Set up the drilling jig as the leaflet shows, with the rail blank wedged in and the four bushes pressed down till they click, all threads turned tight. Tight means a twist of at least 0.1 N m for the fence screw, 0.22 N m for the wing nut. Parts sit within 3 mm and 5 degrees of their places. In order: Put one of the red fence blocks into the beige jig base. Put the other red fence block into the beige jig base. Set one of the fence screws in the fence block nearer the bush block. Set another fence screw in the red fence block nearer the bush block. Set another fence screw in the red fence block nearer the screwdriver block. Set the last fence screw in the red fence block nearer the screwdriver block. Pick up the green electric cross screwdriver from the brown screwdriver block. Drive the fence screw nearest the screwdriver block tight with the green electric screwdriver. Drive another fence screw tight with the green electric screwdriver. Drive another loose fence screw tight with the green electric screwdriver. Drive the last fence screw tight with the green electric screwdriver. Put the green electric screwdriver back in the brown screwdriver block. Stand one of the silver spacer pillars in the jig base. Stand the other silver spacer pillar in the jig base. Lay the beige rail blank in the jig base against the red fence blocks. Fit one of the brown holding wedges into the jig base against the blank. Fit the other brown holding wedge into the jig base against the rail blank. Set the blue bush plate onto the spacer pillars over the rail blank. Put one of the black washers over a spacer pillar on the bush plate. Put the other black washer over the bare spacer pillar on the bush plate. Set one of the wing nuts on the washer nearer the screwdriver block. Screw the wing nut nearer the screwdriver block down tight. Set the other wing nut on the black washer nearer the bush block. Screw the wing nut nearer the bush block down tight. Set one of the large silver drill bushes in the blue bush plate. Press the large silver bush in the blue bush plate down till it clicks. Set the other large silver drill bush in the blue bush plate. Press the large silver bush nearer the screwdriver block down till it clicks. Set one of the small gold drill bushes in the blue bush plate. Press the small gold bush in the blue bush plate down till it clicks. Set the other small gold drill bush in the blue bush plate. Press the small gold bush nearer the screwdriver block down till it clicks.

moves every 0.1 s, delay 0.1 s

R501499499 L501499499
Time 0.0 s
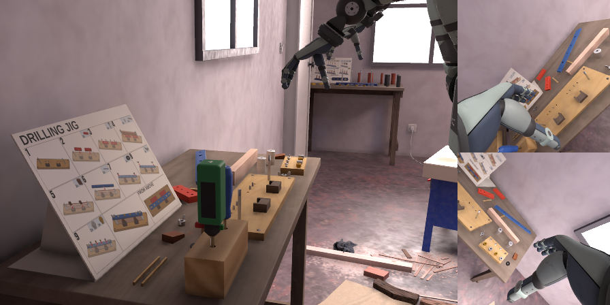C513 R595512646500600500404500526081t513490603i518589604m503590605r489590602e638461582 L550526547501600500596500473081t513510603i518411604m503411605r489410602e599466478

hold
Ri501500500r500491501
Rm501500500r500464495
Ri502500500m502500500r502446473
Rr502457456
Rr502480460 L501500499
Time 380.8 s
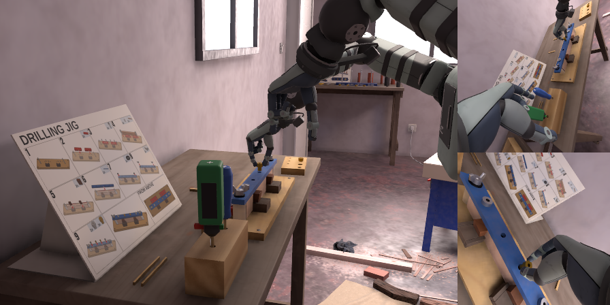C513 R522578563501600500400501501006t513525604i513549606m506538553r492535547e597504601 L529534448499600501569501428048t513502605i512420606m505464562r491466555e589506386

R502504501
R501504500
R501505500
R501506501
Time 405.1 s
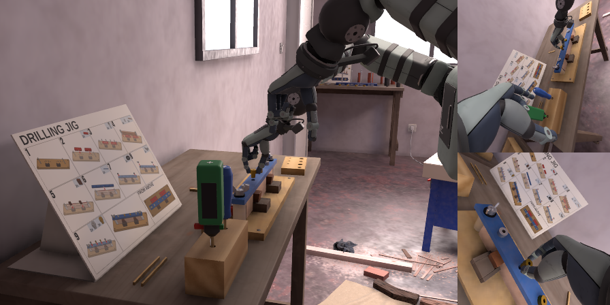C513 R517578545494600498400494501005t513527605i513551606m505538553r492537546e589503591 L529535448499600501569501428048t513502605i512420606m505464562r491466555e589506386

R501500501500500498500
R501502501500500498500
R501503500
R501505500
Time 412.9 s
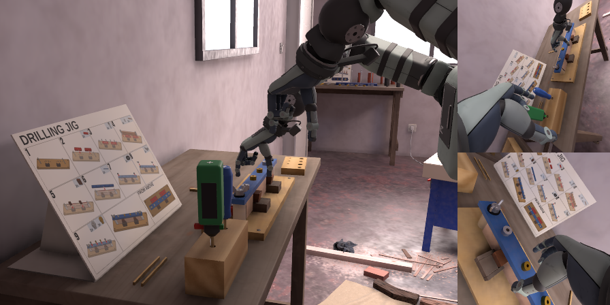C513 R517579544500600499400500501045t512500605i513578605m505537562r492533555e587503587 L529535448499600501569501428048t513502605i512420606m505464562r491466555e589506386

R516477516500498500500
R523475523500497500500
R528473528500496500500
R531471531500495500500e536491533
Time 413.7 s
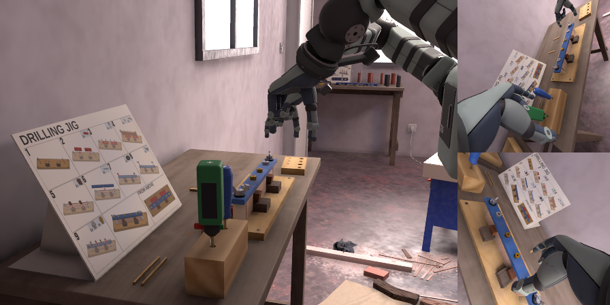C513 R538557565500600500400499491044t512500605i512578605m505537562r492533555e612494608 L529535448499600501569501428048t513502605i512420606m505464562r491466555e589506386

R533474533500495500500
R533474534501495499500
R533474534501496499500
R533475533500496500500
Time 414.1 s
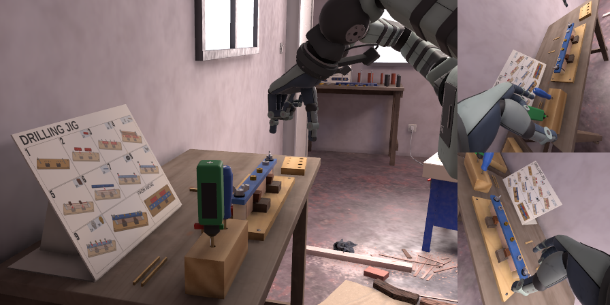C513 R553546580500600500401500484044t512500605i512578605m505537562r492533555e632496618 L529535448499600501569501428048t513502605i512420606m505464562r491466555e588506386

R533476533500496500500
R532477533501496500500
R529480530501496500500
R524485525500497499500
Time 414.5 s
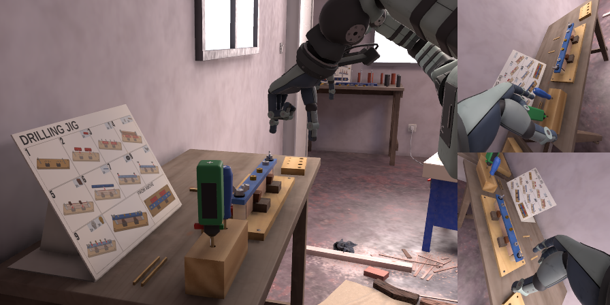C513 R567536594499600500403499478044t512500605i512578605m505537562r492533555e648503622 L529535448499600501569501428048t513502605i512420606m505464562r491466555e588506386

R518491518500498499500
R512496511
R506499505
hold
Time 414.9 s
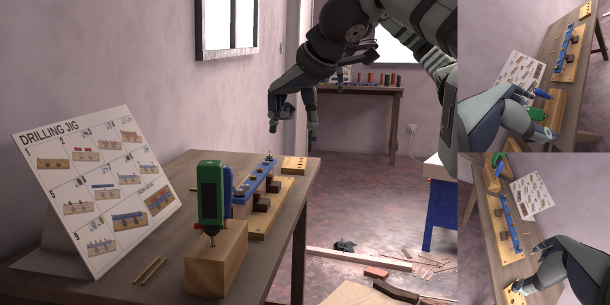C513 R574533601499600500403499475044t512500605i512578605m505537562r492533555e654507623 L529535448499600501569501428048t513502605i512420606m505464562r491466555e588506386

hold
hold
hold
hold
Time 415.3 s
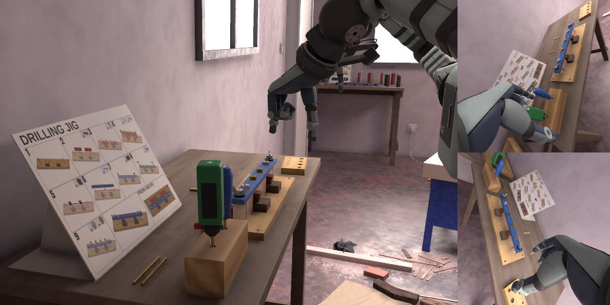C513 R574533601500600500403500475044t512500605i512578605m505537562r492533555e654507623 L529535448499600501569501428048t513502605i512420606m505464562r491466555e588506386

R501499499
hold
hold
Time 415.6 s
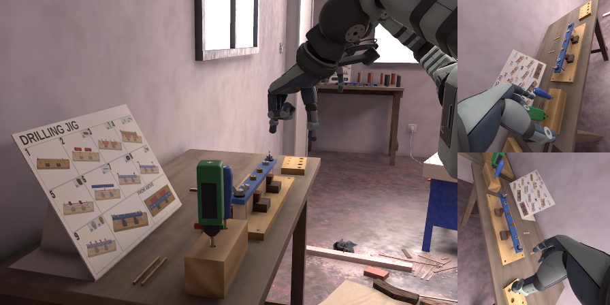C513 R574533601500600500403500475044t512500605i512578605m505537562r492533555e654507623 L529535448499600501569501428048t513502605i512420606m505464562r491466555e588506386

R501500499
done
